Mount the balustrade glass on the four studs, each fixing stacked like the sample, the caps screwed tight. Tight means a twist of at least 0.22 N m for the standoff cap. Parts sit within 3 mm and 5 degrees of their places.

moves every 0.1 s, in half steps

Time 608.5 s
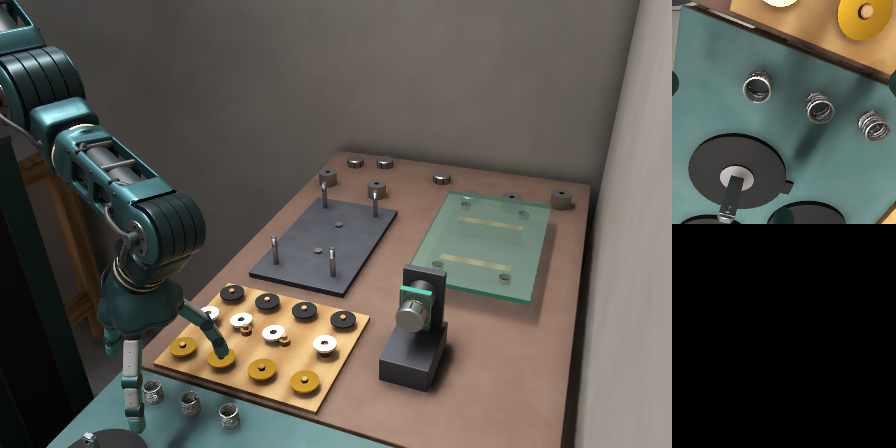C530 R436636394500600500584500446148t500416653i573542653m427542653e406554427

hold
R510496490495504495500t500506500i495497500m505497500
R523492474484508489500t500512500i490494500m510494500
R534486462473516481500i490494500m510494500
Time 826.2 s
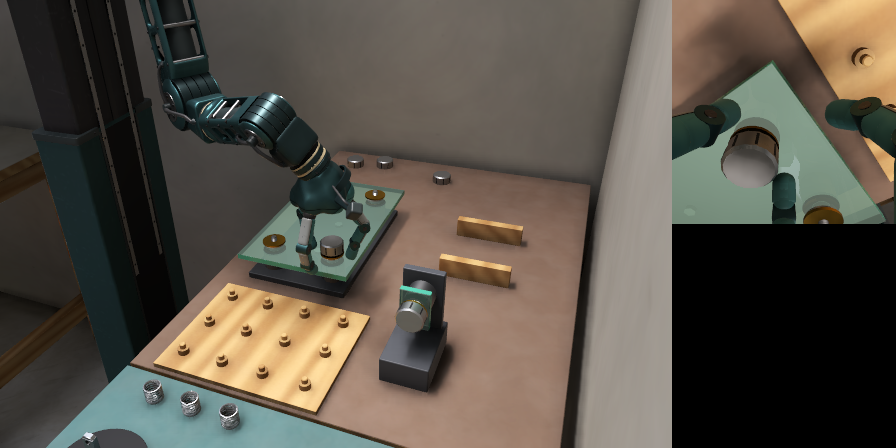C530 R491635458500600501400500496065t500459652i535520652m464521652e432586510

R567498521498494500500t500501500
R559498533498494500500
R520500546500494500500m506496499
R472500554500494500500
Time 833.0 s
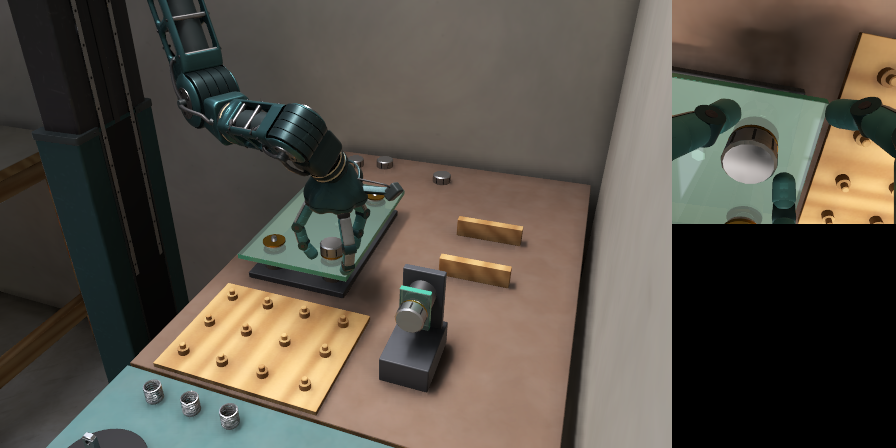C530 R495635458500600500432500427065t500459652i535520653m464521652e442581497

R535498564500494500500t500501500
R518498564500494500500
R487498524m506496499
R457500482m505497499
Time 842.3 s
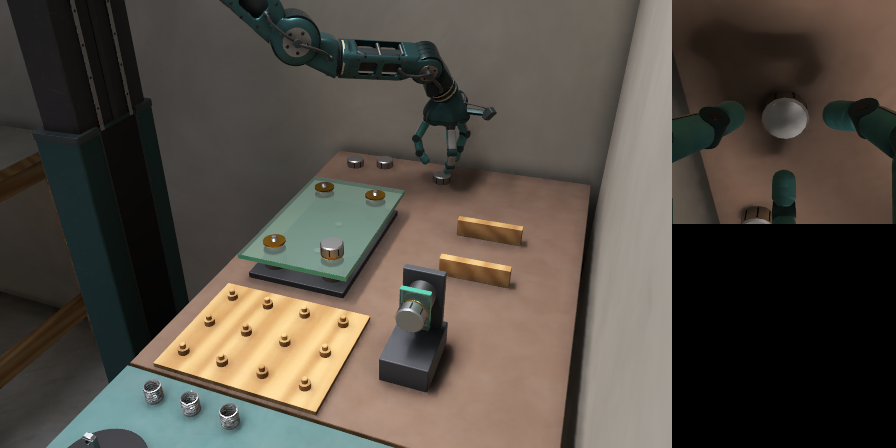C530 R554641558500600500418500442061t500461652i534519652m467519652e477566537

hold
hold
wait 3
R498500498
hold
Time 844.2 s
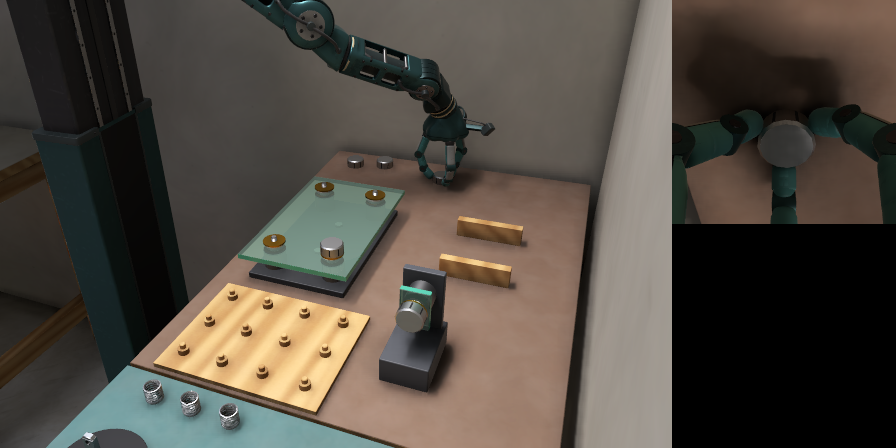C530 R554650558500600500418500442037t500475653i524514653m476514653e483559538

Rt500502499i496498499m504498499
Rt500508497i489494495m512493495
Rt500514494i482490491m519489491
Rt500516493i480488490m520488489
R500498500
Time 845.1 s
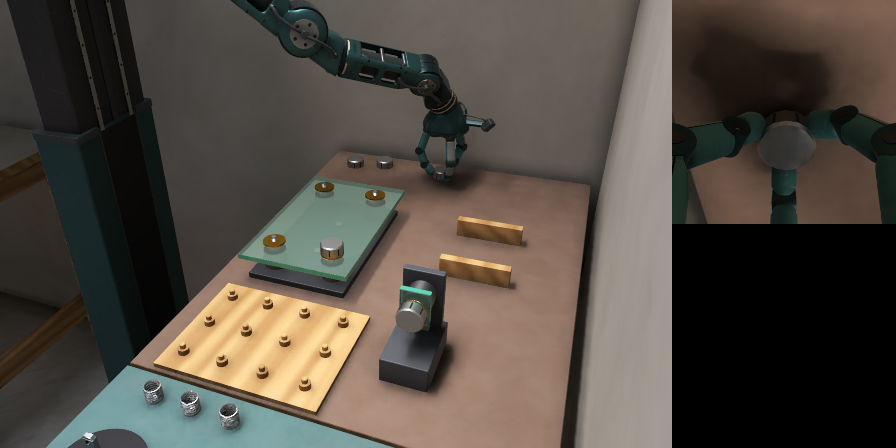C530 R554647558500600500418500442033t500477652i522513652m479512652e480563537

R500488500
hold
hold
hold
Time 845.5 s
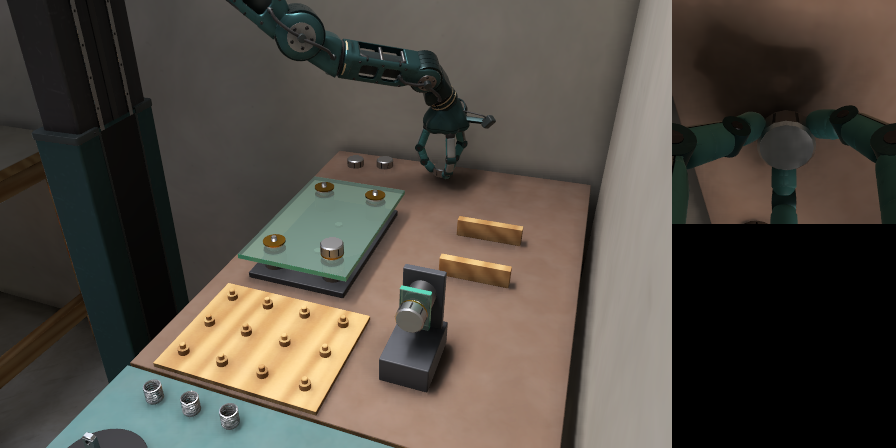C530 R554646558500600500418500442033t500477652i522513652m479512652e479564537

B499500500
B490500500
B475500500
B461500501
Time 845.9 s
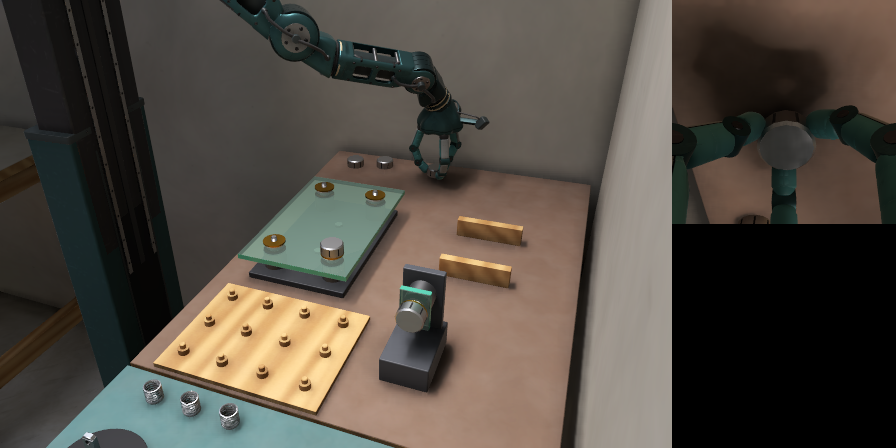C530 R549647560499600500418500442033t500477652i522513652m479512652e474564539

R489490504 B454500501
B455500501
B463500500
B478500500
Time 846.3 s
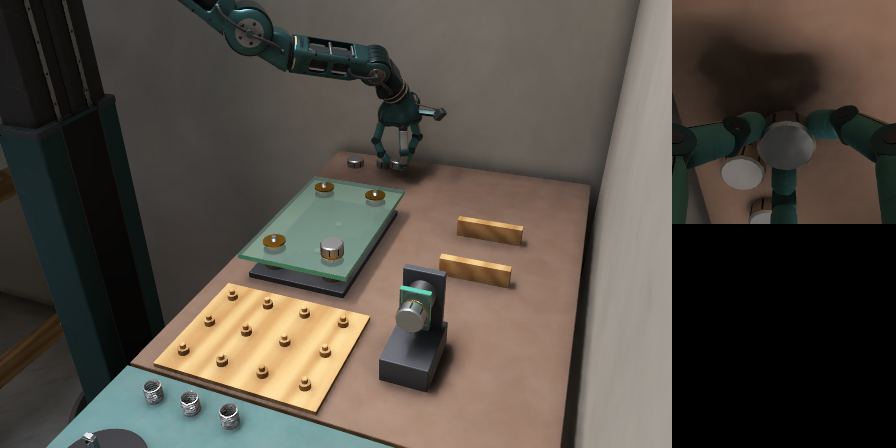C530 R529644568501600500418500442033t500477652i522513652m479512652e457564546

hold
hold
hold
hold
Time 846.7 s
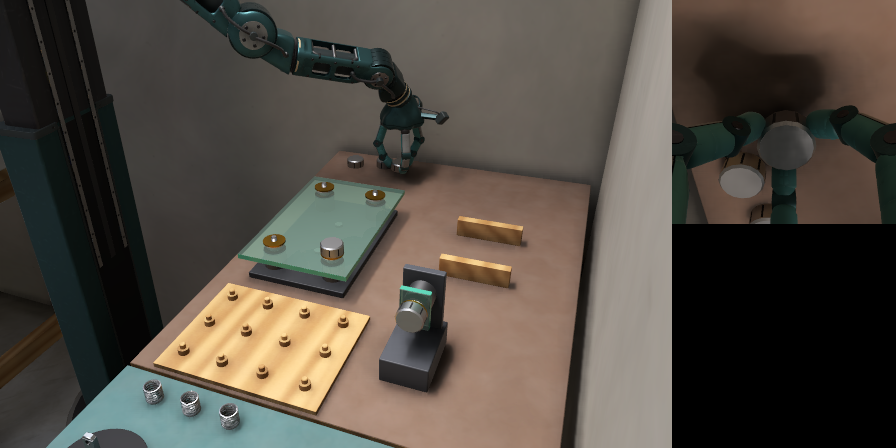C530 R531646567500600500418500442033t500477652i522513652m479512652e455564546

hold
hold
hold
hold
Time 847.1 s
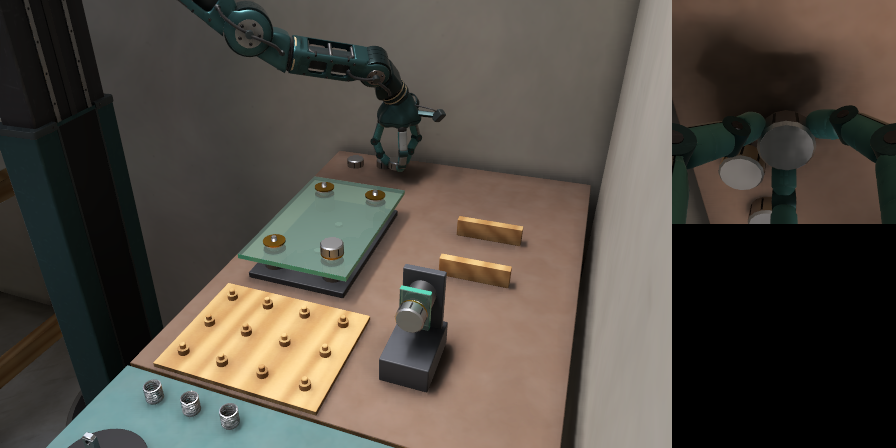C530 R530645568500600500418500442033t500477652i522513652m479512652e455564546

hold
hold
R492488486500492500500
R486478469500484500500t500515493i480488489m519489490
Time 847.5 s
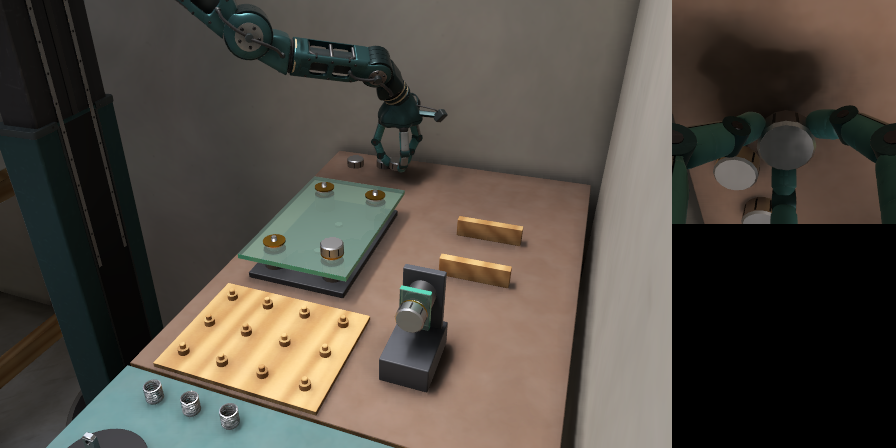C530 R530644565500600500421500439033t500477652i522513652m479512652e454565545

R483474450500478500500
R481468437500470500500
R477462427500462500500
R474460420500456500500
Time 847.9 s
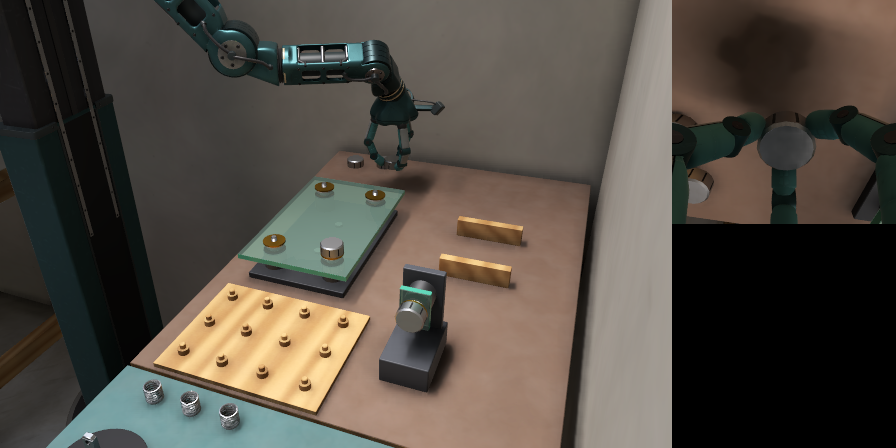C530 R525637551501600500438500421032t500477651i522513651m479512652e448571538

R473458418500450502500
R473456418500448502500
R475458418500450502500
R475460418500454502500
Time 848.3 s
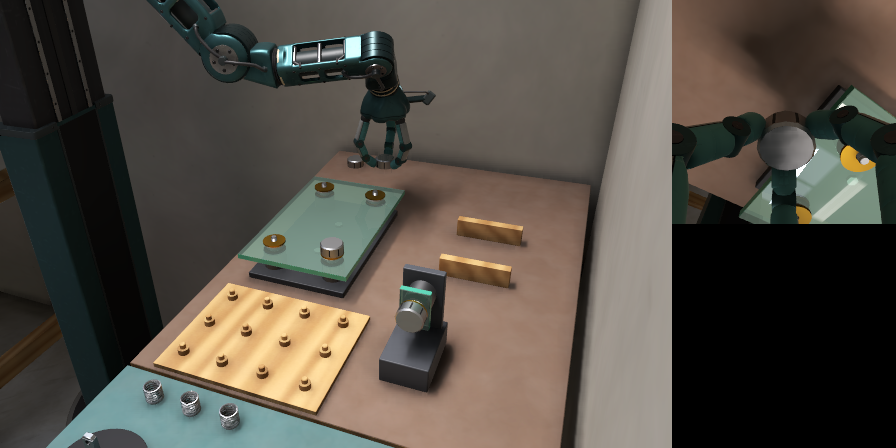C530 R519628533501600500472500404032t500477651i522513651m479512652e448570528

R477466427500462502500
R480470435500468502500
R482476446500476502500
R484484454500484502500
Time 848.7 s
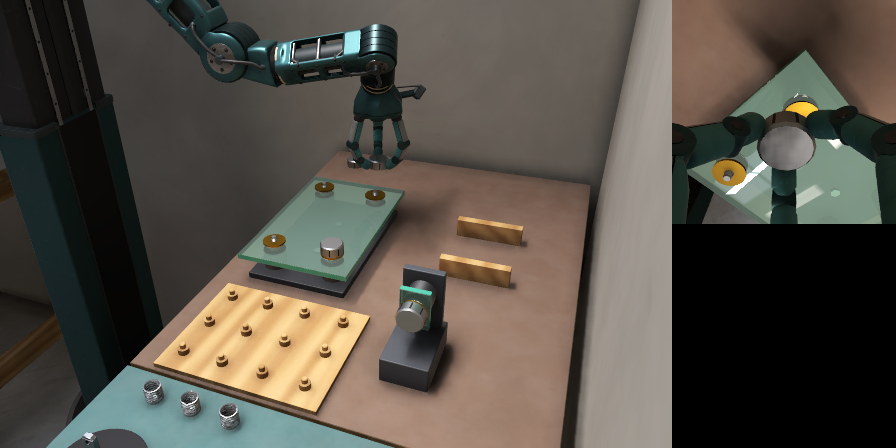C530 R515622519501600500494500400032t500477651i522513651m479512652e450568521

R490492466500488502500
R494498477500490500500
R496500489
Ri481487490m520489490
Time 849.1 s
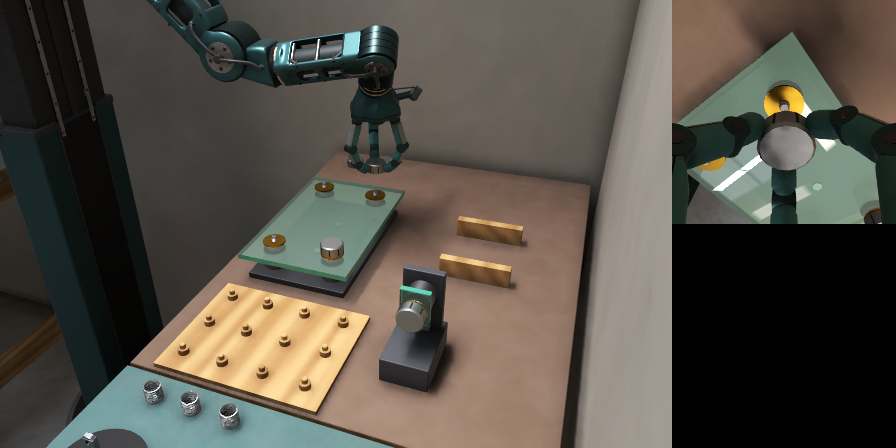C530 R513622515501600500500500400032t500477651i522513651m479512652e450567518

hold
hold
R500538500
R500570500
R500556502
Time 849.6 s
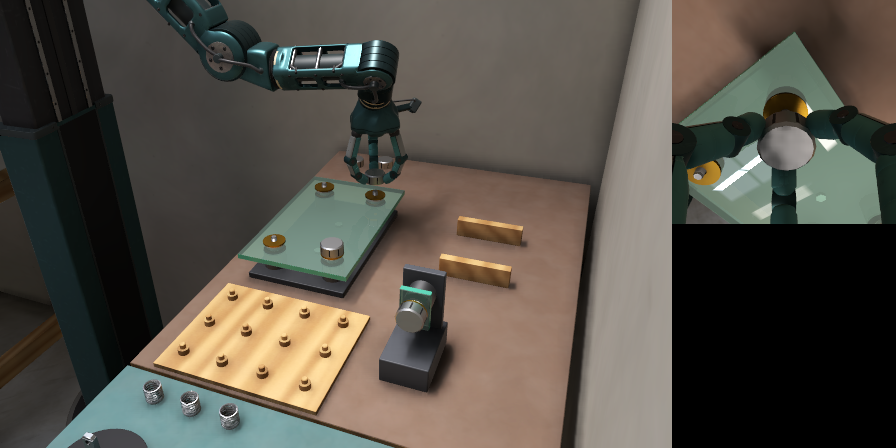C530 R513630515500600500500500400032t500477651i522513651m479512652e450567518

R500524500
R500510500498500500500
R500508500
R500504500500500500500i481487490
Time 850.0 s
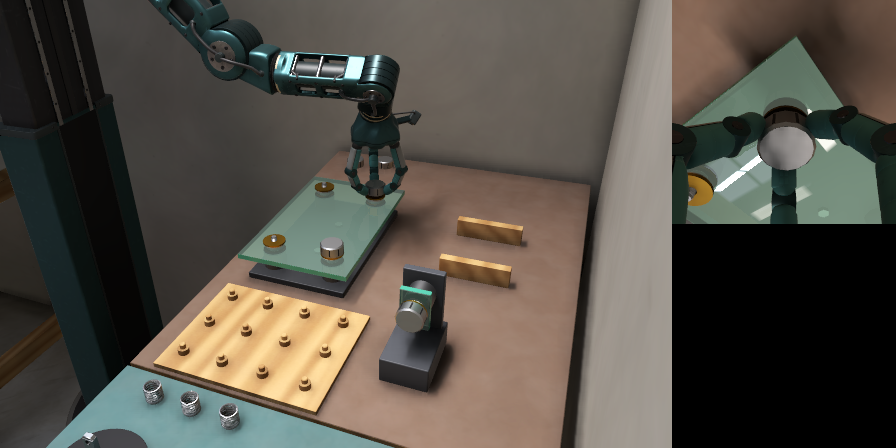C530 R513634515500600500500500400032t500477651i522513651m478512652e451566518

R500504500i481487490
Ri481487490
Ri481488491
Ri481488491
Ri481488491
R500504500500506500500i481488490
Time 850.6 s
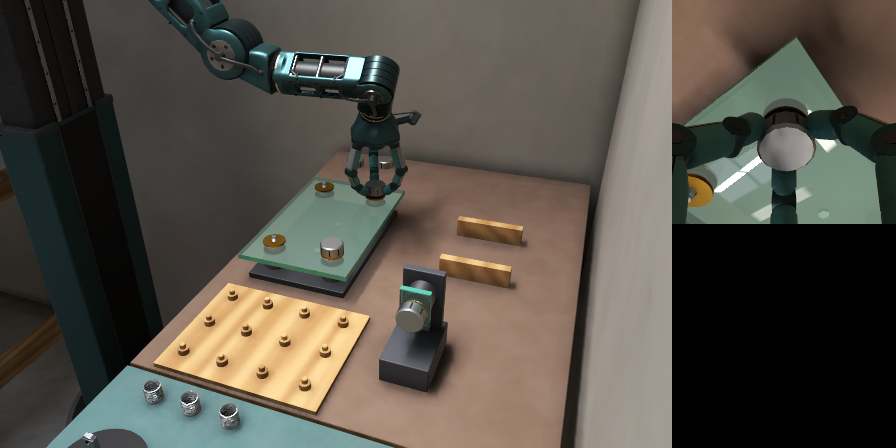C530 R513634515500600500500500400032t500477651i522513651m478512652e451566518

R500504500500534500500i481488490
R500504500500564500500i481488490
R500504500500578500500i481488491
R500504498500582500500t500514494i481488490m520489489
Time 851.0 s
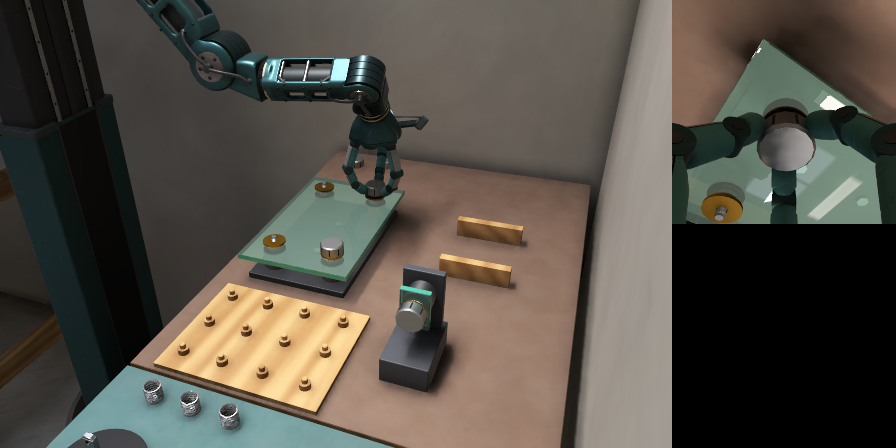C530 R514634515500600499461500408032t500477651i522513651m478512652e444572520

R500504498500582500500i481488490
R500504498500582500500i481488491
R500504498500582500500i481488491
R500504498500582500500i481488491
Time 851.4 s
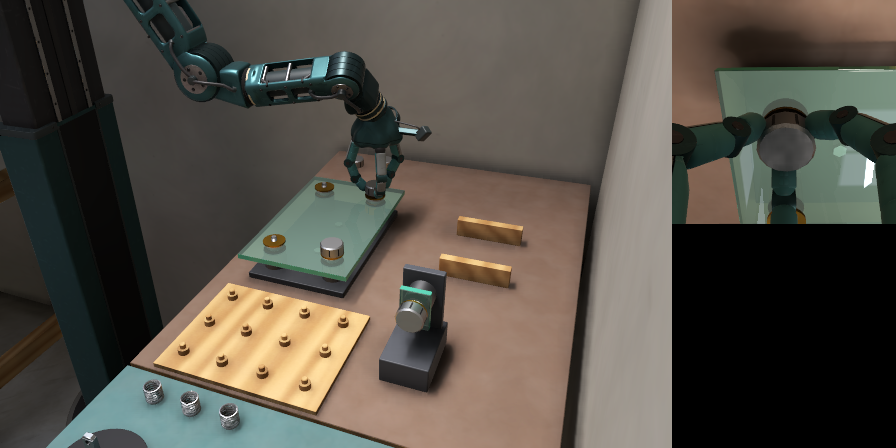C530 R514634515500600500415500447032t500477651i522513651m478513652e436578524

R500504498500582500500i481488491
R500504500500578500500i481488491
R500504500500548500500i482488491
R500502500500516500500i481488490
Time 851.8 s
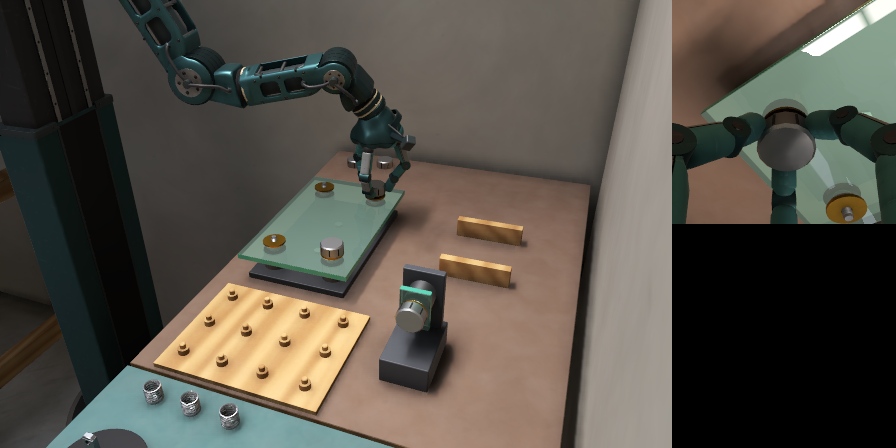C530 R514634515500600500400500495032t500477651i522513651m478513652e432580528

R500502500500504500500
hold
hold
R500504500500502500500t500511496i486491494m516491493
R500504500500504500500t500504499i495497498m506497498
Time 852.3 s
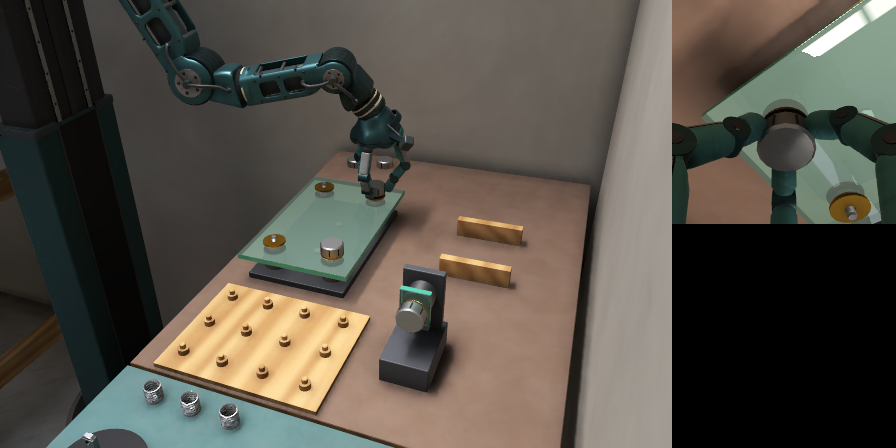C530 R514634515500600500400500497032t500477651i522513651m478513652e432581528

R498504500500502500500t500499500i501500500m499500500
R498506500502498500500t500499500
Rt500498500i501501500m499501500
R498504500500502500500t500498500i502501500m498501500
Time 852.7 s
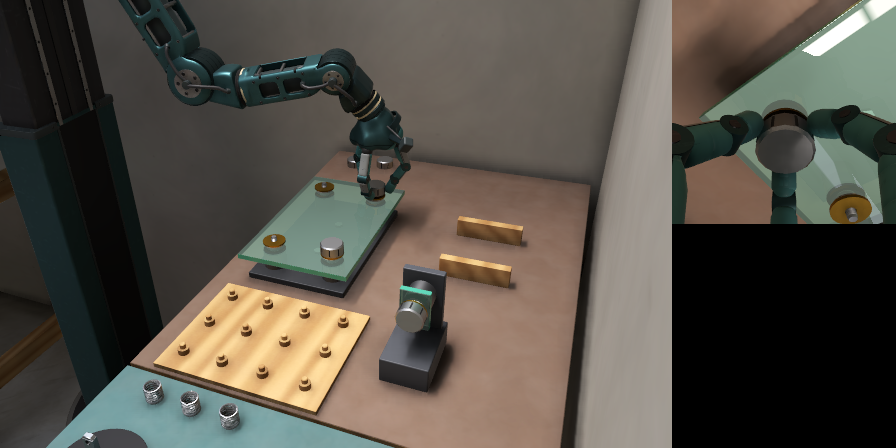C530 R514635515500600500400500497036t500475652i524514651m477514652e432581528

Rt500494500i505503500m495503500
R500500500500498500500t500486500i510506501m490506500
R500500500500500500500t500485500i510506501m489506500
R496500499t500490501
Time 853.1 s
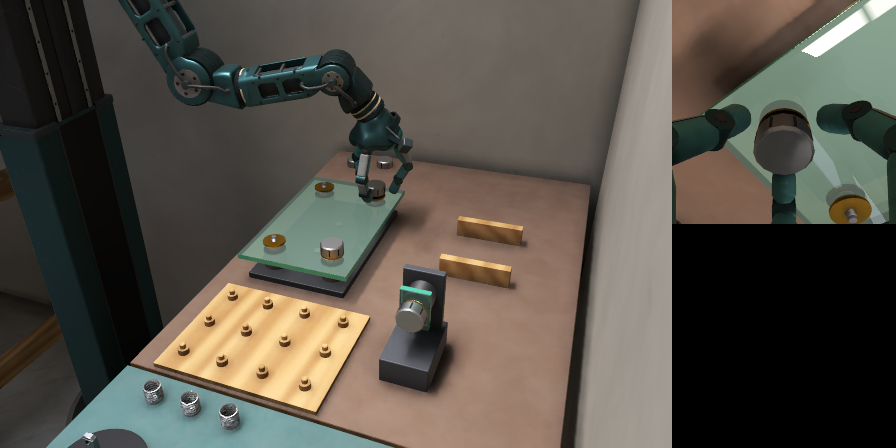C530 R513635515500600500400500498057t500463652i531518652m468518652e431581528

R477500502500496500500
R460500499500492500500i502501500
R468500474500490500500
R492500454500492500500
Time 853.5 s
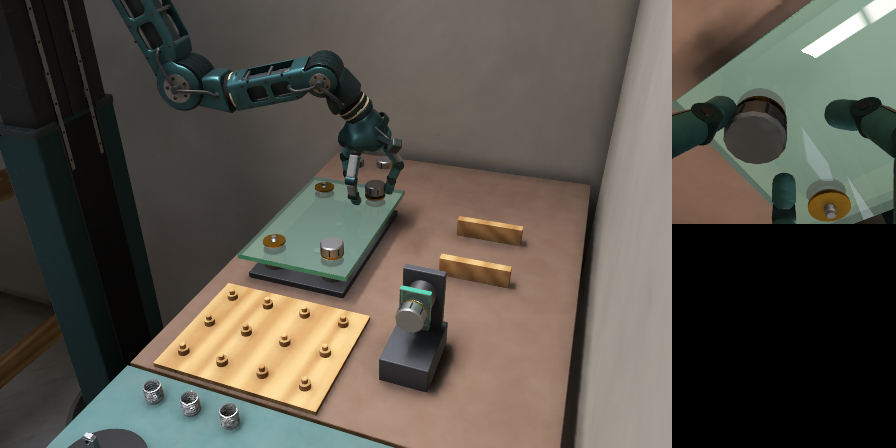C530 R508635513501600500400501493068t500454653i535520652m464521652e426583528

R531500467500492502500t500505499
R564500498500492502500t500505499
R571500521500494500500t500501499
R557500535500494498500m501499500
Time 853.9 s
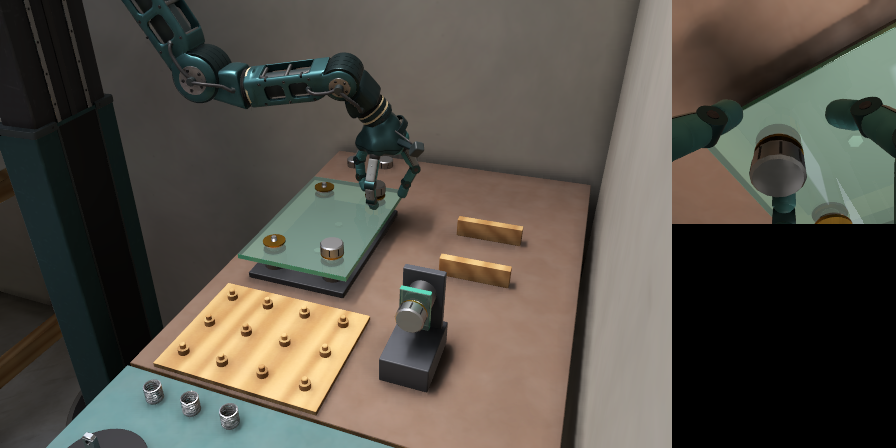C530 R518635511499600500401499488069t500460652i535520652m459524652e437578525

R514498545500494498500t500499500m506497500
R466500553500494500500m505497500
R441500544500492500500m502499500
R438498527500492500500
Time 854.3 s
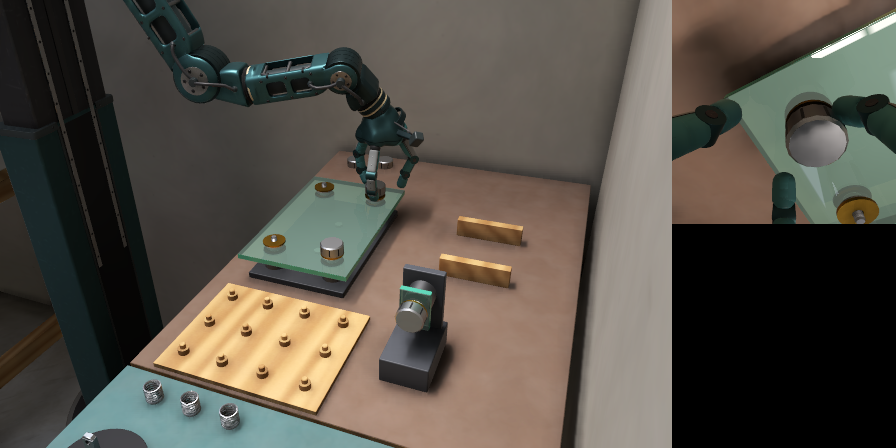C530 R515635520500600500402500482069t500459652i540523653m465520652e432581529

R454500487502494500500i495497499m499500500
R474502444500494500500
R495502428500492500500
R511502433500492502500
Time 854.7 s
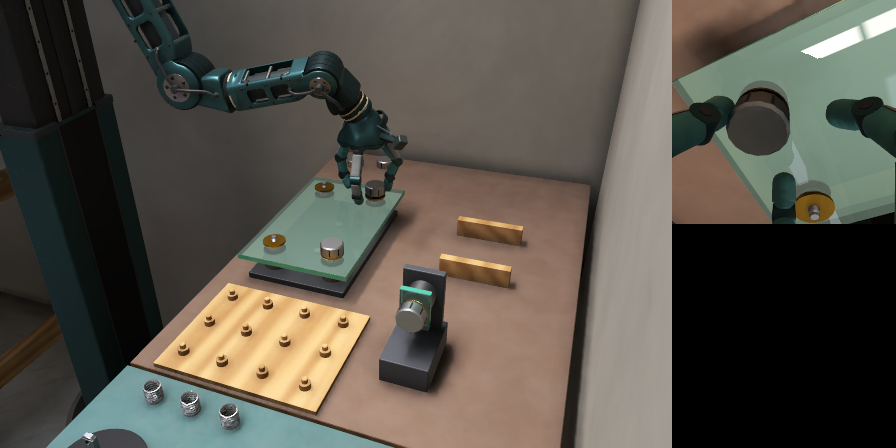C530 R508635513501600500403501476069t500454653i536521652m465520652e427582527

R535502466500494502500t500506499
R560498507500494500500
R565498535500494500500t500501500
R550498546500494498500
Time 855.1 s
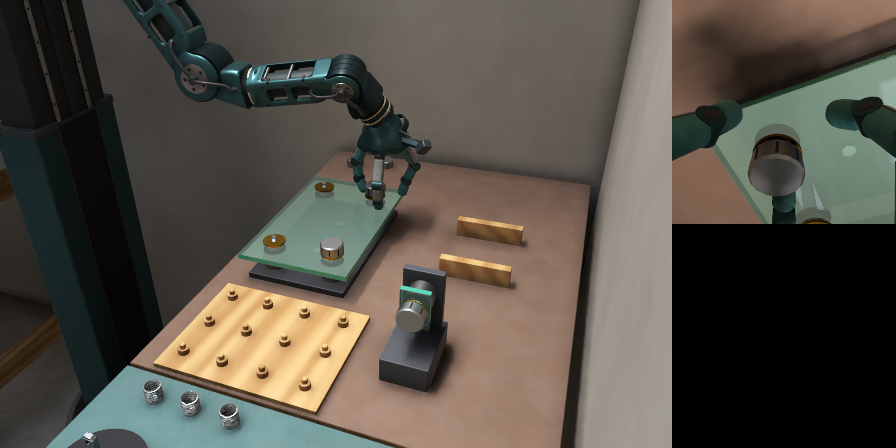C530 R518635511499600501404499471069t500459652i536521652m459524653e438577524

R507498548498494498500m506497499
R459500545500494500500
R435500535500492500500m501499500
R434500516502492500500
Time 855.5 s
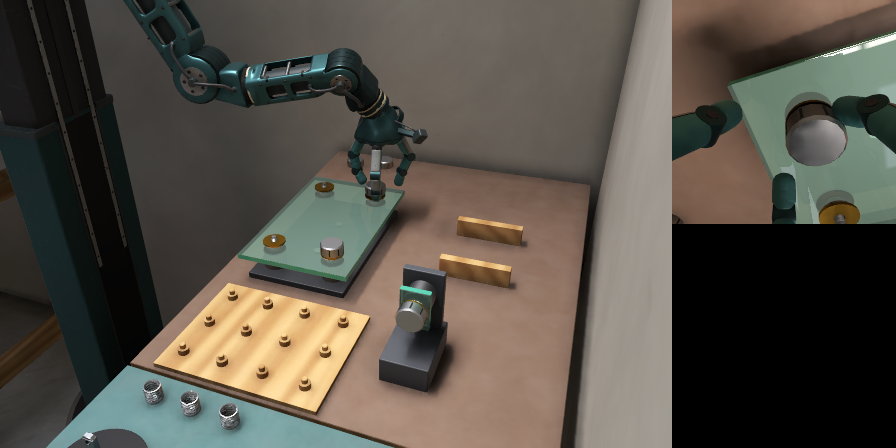C530 R514635520500600499406500466069t500459652i540523653m464521652e432580528

R455500479502494500500
R484500442500494500500
R507502428500494500500
R522504435500494502500
